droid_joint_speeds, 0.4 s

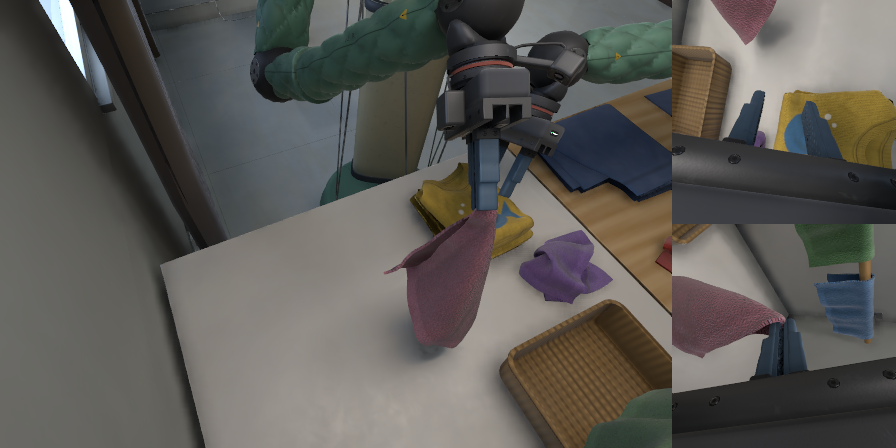R joints 25 9 -36 118 -4 -85 -60, 771 22 388, 80 13 -59, 58 9 81, 2. L joints 39 53 -78 131 14 -65 18, 581 126 201, 58 -25 -77, -77 -46 -44, 40. Torso joints 935. Base. Camera 1041 -117 716, -56 -4 -83, -10 99 2

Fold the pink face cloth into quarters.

[-0.01, -0.25, -0.14, -0.11, -0.43, -0.34, 0.29, 1.00, -0.01, 0.03, 0.00, 0.03, 0.03, 0.01, 0.00, 0.63, 0.000, 0.000, 0.000, 0.000]
